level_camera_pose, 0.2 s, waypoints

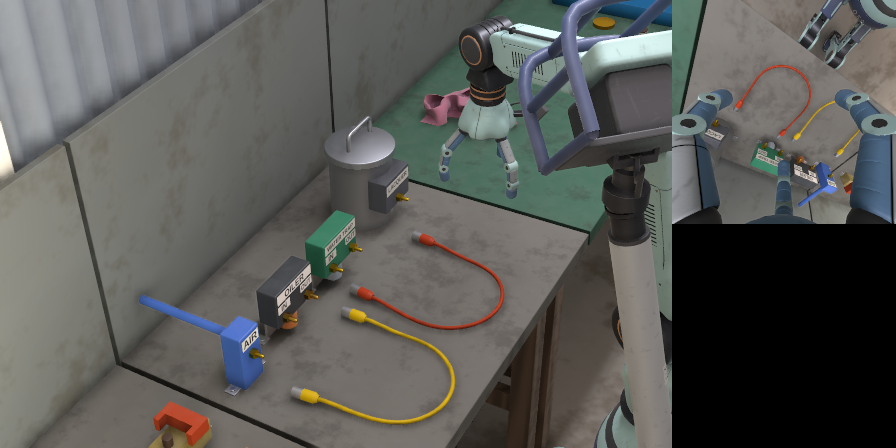R 211 1060 1566, 2 100 2, -49 2 -87, 125, tips 0 -71 147, 61 35 147, -61 35 147. Base. Camera 1347, -3 60 80, 100 5 0
R553765642502600502451502413125t500500500i500500500m500500500 B500500500

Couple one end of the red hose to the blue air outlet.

R518785642505600507459509409086t500515500i479488500m521488500
